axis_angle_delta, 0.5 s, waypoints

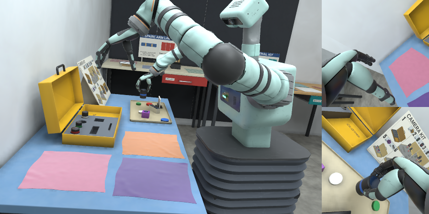R 365 -606 127, 0 0 -100, 100 -10 0, 31, tips 12 16 104, 18 59 105, 3 60 105. L 548 153 372, 0 0 -100, -100 0 0, 81, tips 13 10 103, 18 -89 104, 3 -90 105. Base. Camera 566 955 488, -19 -94 -28, -98 17 11

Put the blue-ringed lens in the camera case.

right position: 4.6 5.1 3.0; rotation: -0.01 -0.13 0.99 1.9; gripper: 1.6; thumb: 0.2 2.0 -0.5; index: -0.1 -1.2 -0.3; middle: 0.0 -0.7 -0.2
left position: 0.0 0.0 0.0; rotation: -0.68 -0.73 -0.07 0.1
base: 0.0 0.0 0.0
